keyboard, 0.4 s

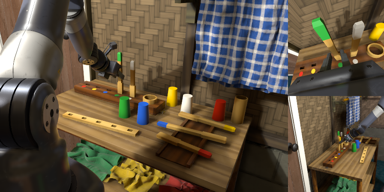R -106 342 995, 40 61 68, 86 0 -50, 30. Base. Camera 466, 1 40 92, 100 -2 0

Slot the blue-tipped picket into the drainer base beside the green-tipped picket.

> d27 r15 s61 k8 q3 l10
